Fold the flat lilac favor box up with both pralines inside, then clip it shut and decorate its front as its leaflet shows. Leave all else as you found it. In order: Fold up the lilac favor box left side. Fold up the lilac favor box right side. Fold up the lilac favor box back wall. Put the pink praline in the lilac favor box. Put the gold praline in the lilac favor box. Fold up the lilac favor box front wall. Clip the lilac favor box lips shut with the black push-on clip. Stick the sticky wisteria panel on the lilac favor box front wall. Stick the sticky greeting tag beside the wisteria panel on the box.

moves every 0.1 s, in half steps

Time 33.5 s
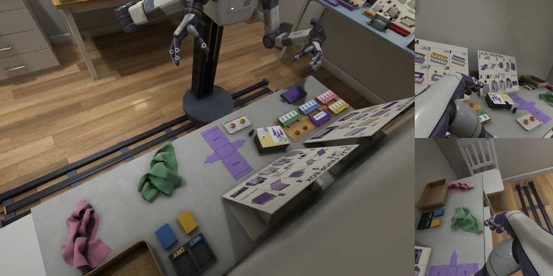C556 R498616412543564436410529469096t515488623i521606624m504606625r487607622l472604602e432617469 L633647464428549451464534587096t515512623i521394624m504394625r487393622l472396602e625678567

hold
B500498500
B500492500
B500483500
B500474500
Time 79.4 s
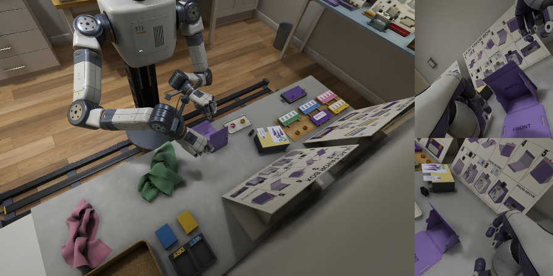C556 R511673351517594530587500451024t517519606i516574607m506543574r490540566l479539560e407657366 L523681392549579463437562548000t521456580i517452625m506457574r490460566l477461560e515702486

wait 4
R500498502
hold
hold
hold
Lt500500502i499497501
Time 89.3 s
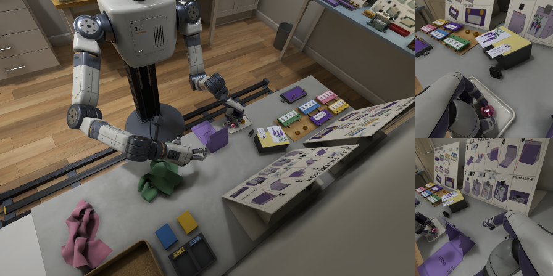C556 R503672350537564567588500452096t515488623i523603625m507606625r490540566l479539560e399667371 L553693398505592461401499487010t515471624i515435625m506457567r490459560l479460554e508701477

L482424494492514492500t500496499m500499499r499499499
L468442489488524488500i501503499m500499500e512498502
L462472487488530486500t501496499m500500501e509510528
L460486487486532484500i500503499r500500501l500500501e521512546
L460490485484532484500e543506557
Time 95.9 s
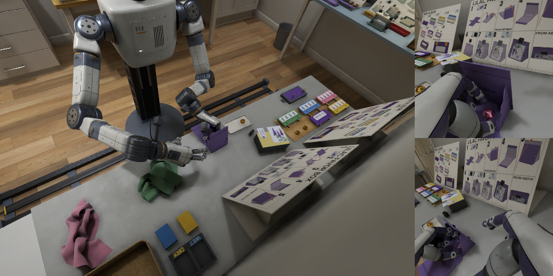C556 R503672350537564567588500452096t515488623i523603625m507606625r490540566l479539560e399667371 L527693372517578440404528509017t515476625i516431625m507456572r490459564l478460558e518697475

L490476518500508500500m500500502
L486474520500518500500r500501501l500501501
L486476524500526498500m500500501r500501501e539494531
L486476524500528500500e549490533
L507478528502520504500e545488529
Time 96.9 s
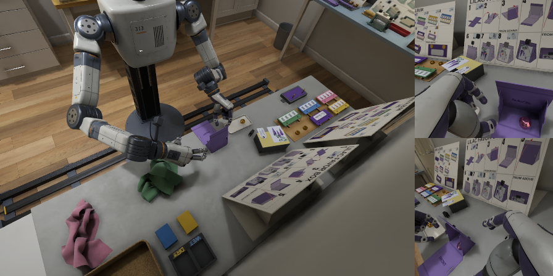C556 R503672350537564567588500452096t515488623i523603625m507606625r490540566l479539560e399667371 L539682389501584446405517525017t515475625i516431625m507456574r490460566l478461560e535693487

L575496547514492512500e534484525
L577506548514490512500e541478535
L579514548514490512500e541476539
Re496494496 L577520546514492510500e531480539
L565522539514494510500e519486532
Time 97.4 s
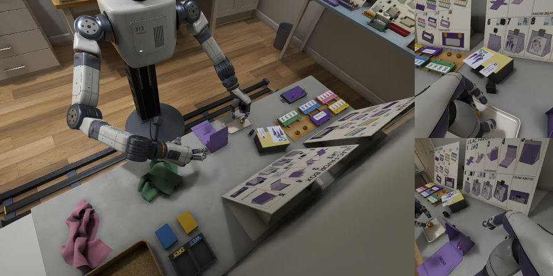C556 R503672350537564567588500452096t515488623i523603625m507606625r490540566l479539560e399667371 L559684401495590457402504519017t515475625i516431625m507456574r490460566l478461560e545688496

L547516531510494508500e514490524
L530508519506496504500
L514504508
hold
hold
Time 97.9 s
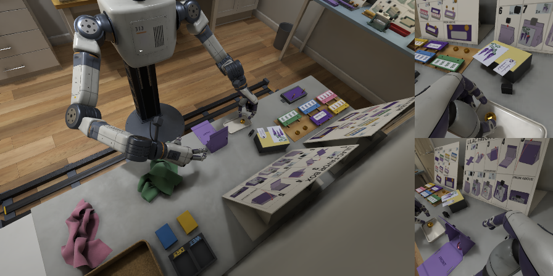C556 R503672350537564567588500452096t515488623i523603625m507606625r490540566l479539560e398666370 L566686405493592462401499517017t515475625i516431625m507456574r490460566l478461560e547686499

hold
hold
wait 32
L500514500t500503500i500497501
L500530502
L500538502
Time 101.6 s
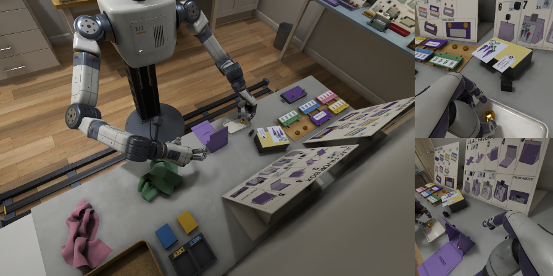C556 R503672350537564567588500452096t515488623i523603625m507606625r490540566l479539560e398666370 L566690406493592462401499517020t515478625i516429626m507456574r490460566l478461560e546687501

L502536502i499499500
L500528500
L500520500
L500510500
hold
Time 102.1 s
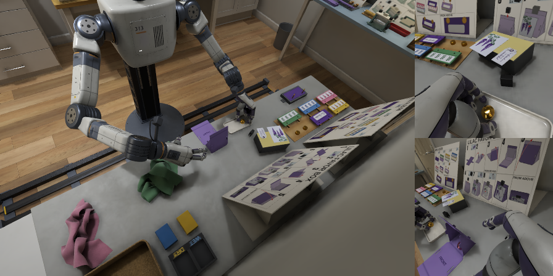C556 R503672350537564567588500452096t515488623i523603625m507606625r490540566l479539560e398666370 L566695406493592461401500517021t515478625i515428626m507456574r490460566l478461560e544689503

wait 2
Lt500488500i500507500
hold
Lt499494499i500508499
Lt499496499i500508499
Lt500496498i501507498r500500499l501500499
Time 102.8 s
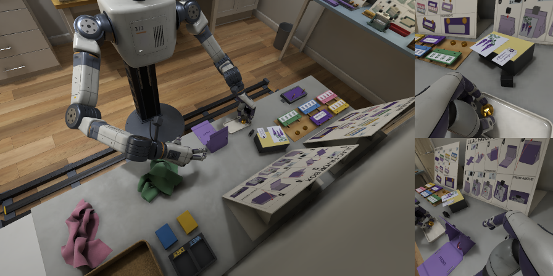C556 R503672350537564567588500452096t515488623i523603625m507606625r490540566l479539560e398667370 L567695406493592461401500517010t515470624i515433626m507456574r490460566l478461560e544689503

Lt500493498i501507498m500500497r500500497l501500497
hold
Lt500494499m500500497r500500497l501500497
Lt500495499m500500497r500500497
hold
Lm500500497r500499498l500499498
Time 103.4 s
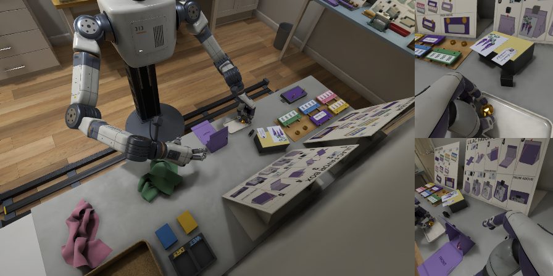C556 R503672350537564567588500452096t515488623i523603625m507606625r490540566l479539560e398666370 L566695406493592461401500517009t516469624i515434625m507456569r490460561l479461555e544689503

hold
L498486498
L494448498500500498500m500500499r500499499l500499499
L478426492498504490500i500505499
L452438483496512480500e511488474
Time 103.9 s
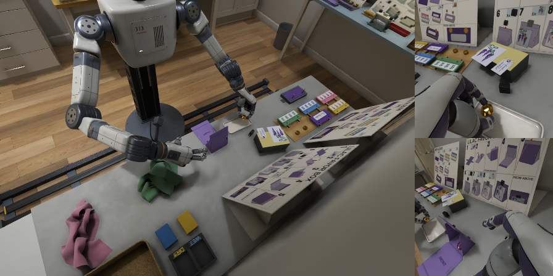C556 R503672350537564567588500452096t515488623i523603625m507606625r490540566l479539560e398666370 L563685405497592461402505519009t515469624i515434625m507456567r490458559l479459553e546687499

L434464475495516474500m500500501r500500501l500500501e500496482
L433480473493516472500t501496499l500501501e494504488
L431488473493518472500
L431490473493518472500
L427492471493518472500
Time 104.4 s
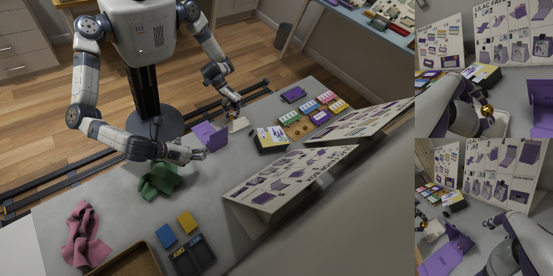C556 R503672350537564567588500452096t515488623i523603625m507606625r490540566l479539560e398667370 L546680398513588454411531533009t516469624i515434625m507456567r490459560l478460554e544688495

L423496466495516472500
L423506458494514476500e477510464
L423520448496510486500e467514453
L435526451498504494500e463514455
L453524463e467512465
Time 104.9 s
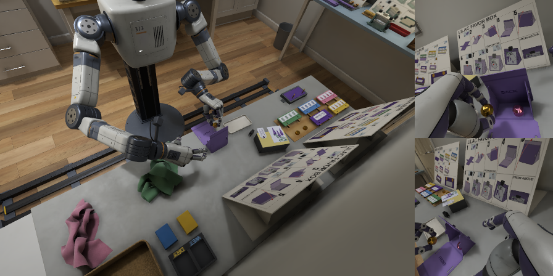C556 R503672349537564567588500452096t515488623i523603625m507606625r490540566l479539560e398666370 L527683386522583449419545538009t516469624i515434625m507456567r490459560l478460554e536692485

L470516477e478506478
L488508492
hold
L500500500
hold
hold
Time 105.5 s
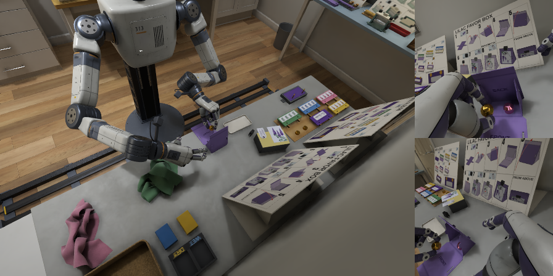C556 R503672350537564567588500452096t515488623i523603625m507606625r490540566l479539560e398666370 L524685384522583449419544538009t516469624i515434625m507456567r490459560l478460554e533692482

Lt499495499
hold
hold
hold
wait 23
Lt502495499
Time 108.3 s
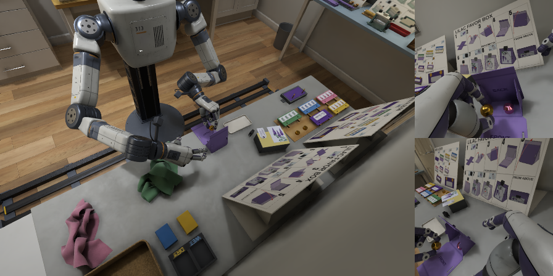C556 R503672350537564567588500452096t515488623i523603625m507606625r490540566l479539560e398666370 L524685384522583449419544538009t515469624i515434625m507456567r490459560l478460554e533692482

hold
hold
hold
hold
Lt499495499
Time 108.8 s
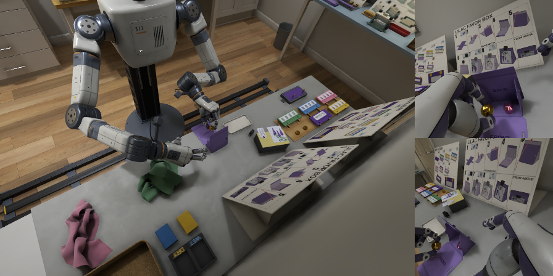C556 R503672350537564567588500452096t515488623i523603625m507606625r490540566l479539560e398666370 L524685384522583449419544538009t517469624i515434625m507456567r490459560l478460554e533692482

hold
hold
hold
hold
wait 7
L510516486500484500500
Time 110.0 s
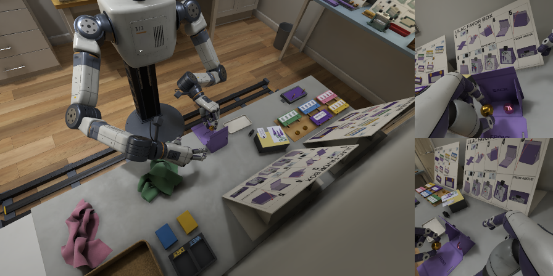C556 R503672350537564567588500452096t515488623i523603625m507606625r490540566l479539560e398666370 L525685384522583450419544538009t516469624i515434625m507456567r490459560l478460554e533692482

L519532470500470500500
L519536464500464500500
L519528468500468500500
L517518474500474500500
L514512480500482500500
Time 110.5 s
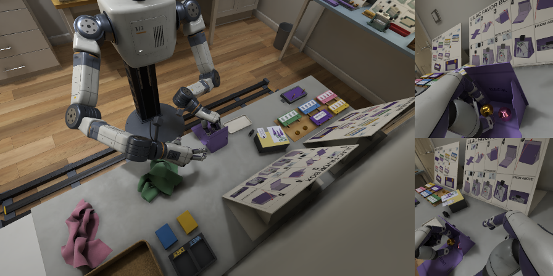C556 R503672350537564567588500452096t515488623i523603625m507606625r490540566l479539560e398666370 L530692377535584457411544514009t515469624i515434625m507456567r490459560l478460554e524693472

L510508484500490500500
L508506488
hold
hold
L500500500
hold
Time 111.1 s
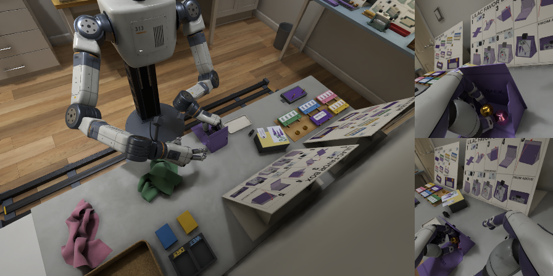C556 R503672350537564567588500452096t515488623i523603625m507606625r490540566l479539560e398666370 L531693375536584459411544512009t515469624i515434625m507456567r490459560l478460554e522693470

hold
R506502506 Lt500496499i500503499
R512504512 Lt500499500i500501500
R514506514 L500496502t500501500i500499500
R514506512 L498492504t500503500i500497500e508496498
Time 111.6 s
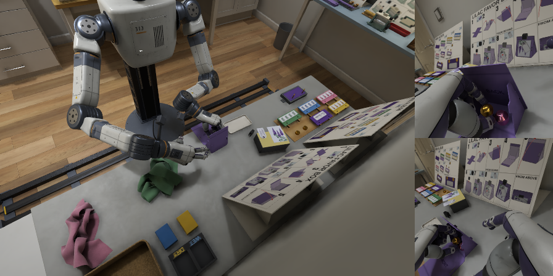C556 R506673352537564567588500452096t515488623i523603625m507606625r490540566l479539560e399667371 L531693375536584459411544512011t515470625i515433626m507456567r490459560l478460554e522693470

R514506512 L494486508500502500500t500504500i500496500
R514506514 L490478514500506500500
R514506514 L484472524500516500500t500504500i500500499m500500502r500500502l500500502
R514506514 L481472532500528498500i500501500m500500505
R516506514 L477476536498532492500i500501500m499500505r500500502
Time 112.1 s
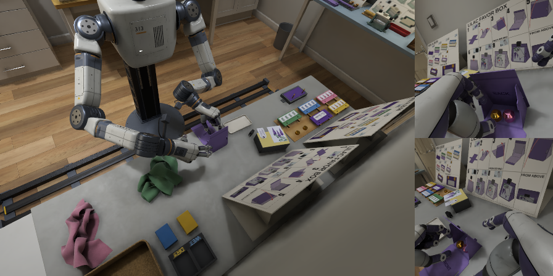C556 R509675355537564567588500452096t515488623i523603625m507606625r490540566l479539560e401669372 L527686380531583454414545524017t515475625i515430625m507456571r490459562l478460556e527693474

R516506514 L471480539494532488500m499501503r500500502l500500502
R514506514 L467486541492530484500m500500502e535500559
R514506512 L467490541490526480500r500500502l500500502e535496559
R514506514 L467496539488524478500
R514506514 L469498539488524478500l501500501
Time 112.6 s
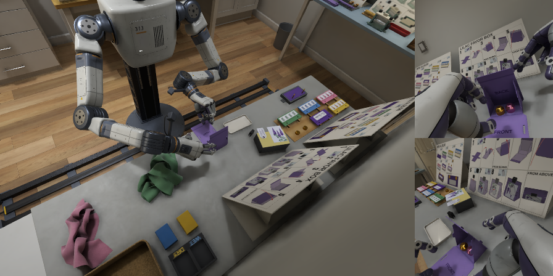C556 R513676359537564567588500452096t515488623i523603625m507606625r490540566l479539560e403670373 L519683391531573439432562539017t515476624i515430625m507457574r490459565l478460559e536693489

R512506514 L471502539488524476500r500501501
R512506514 L473504537488524476500l501501501
R514506514 L475508538488524478500e531482561
R514506516 L477510538488524478500e533478559
R512506516 L477516534488524478500e527478557
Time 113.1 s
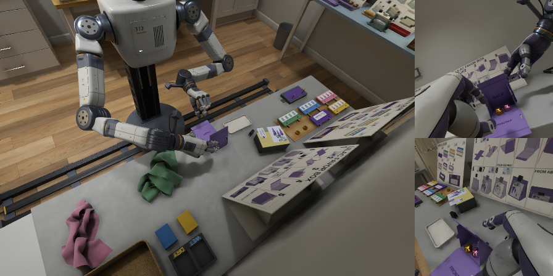C556 R517678363537564567588500452096t515488623i523603625m507606625r490540566l479539560e405671374 L512684400531559425456578544017t515476624i515430625m507457574r490460566l479461560e544690505

R510506516 L477522532488524476500e523478552
R508506516 L477536526488524476500e519478548
R506506518 L480550520488524478500e513482538
R504504518 L484570508490522480500e506490522
R502504518 L486584498492520482500e500500508
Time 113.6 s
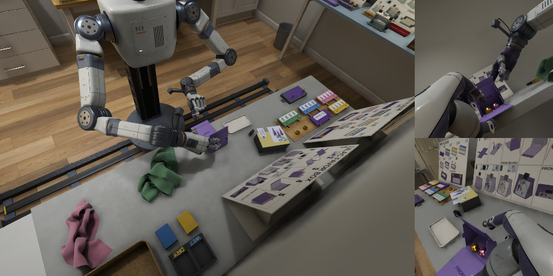C556 R518679367537564567588500452096t515488623i523603625m507606625r490540566l479539560e406672375 L507697405525545414482589542017t515476624i515430625m507457574r490460566l479461560e548685516

R502504514 L488574494492516486500e496504498
R502502510500498500500 L492552494494510490500
R500500506 L496526496498506494500
hold
hold
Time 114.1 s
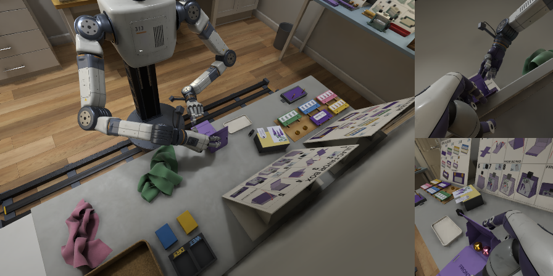C556 R519680369536564568588500453096t515488623i523603625m507606625r490540566l479539560e406673375 L505706404521541411491591540017t515476624i515430625m507457574r490460566l479461560e547686515

hold
hold
hold
R500500498
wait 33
R496500506500502500500 L506504492
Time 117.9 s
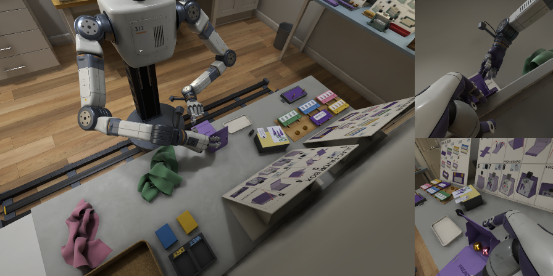C556 R519680369536564567588500453096t515488623i523603625m507606625r490540566l479539560e406673375 L506706404521541411491591540017t515476624i515430625m507457574r490460566l479461560e547686515

R490500510500504500500 L514508486500502500500
R490502508 L516506482
R496500504 L512500484
L506494488
L504484494
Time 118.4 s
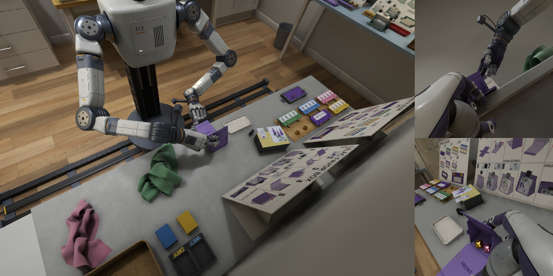C556 R517680370537564567587500451096t515488623i523603625m507606625r490540566l479539560e403674376 L508706400521541411491591540017t515476624i515430625m507457574r490460566l479461560e548686514

L504468496
L506456494
Ri500504499 L508444488
L512438482e520480488
Ri500503499 L519438474
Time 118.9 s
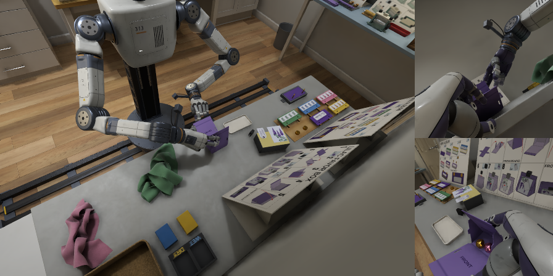C556 R517680370537564567587500451096t515488623i523607624m507607625r490540566l479539560e403674376 L511693397521541411491591540017t515476624i515431625m507457574r490460566l479461560e551682513

L523444468
L527456463502500502500
Ri500499501 L533468457504500502500
L535480455512500502500
L533486457518500504500e523474468
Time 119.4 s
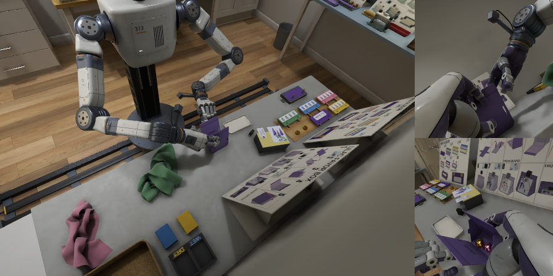C556 R517680370537564567587500451096t516488623i523607624m507607625r490540566l479539560e403674376 L518684386520547414490589545017t515476624i515431625m507457574r490460566l479461560e555678507

L531488459518500504500e523470466
L527494465518500504500
L523496470516500504500
L519496474512500502500
L516498480508500502500
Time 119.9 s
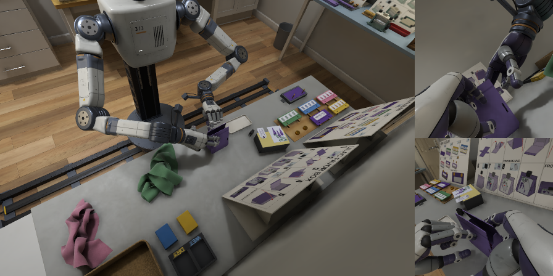C556 R517680370537564567587500451096t516488623i523607624m507607625r490540566l479539560e403674376 L524683378518558421487581557017t515476624i515431625m507457574r490460566l479461560e559672499

L512500484
L510502486500500500500
L508502486
Ri500499501 L508502488
L506502490
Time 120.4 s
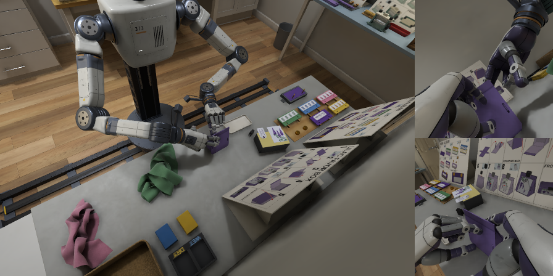C556 R517680370537564567587500451096t516488623i523608623m506608625r490540566l479539560e403674376 L527683374518559421487581557017t515476624i515432625m507457574r490460566l479461560e559671497

L504502494i500499501
Ri501497501m500498500 L502502498
L496502506
R502502500i501497501m500498500 L490500514
R504502494 L486500520i500498500
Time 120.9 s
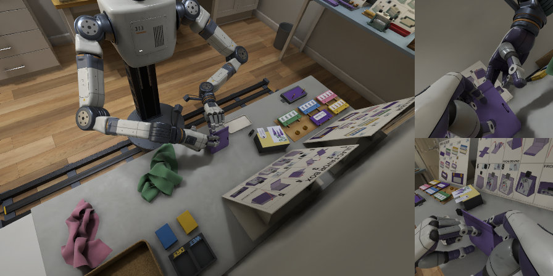C556 R517680370537564567587500451096t516488623i524603625m506606625r490540566l479539560e403674376 L525683376518559421487581557017t515476624i515431626m507457574r490460566l479461560e559672498

R506500490m500501500 L486500520e504498510
Ri500503499m500501500 L492498514
R502500498i500504499 Li500501500
hold
hold
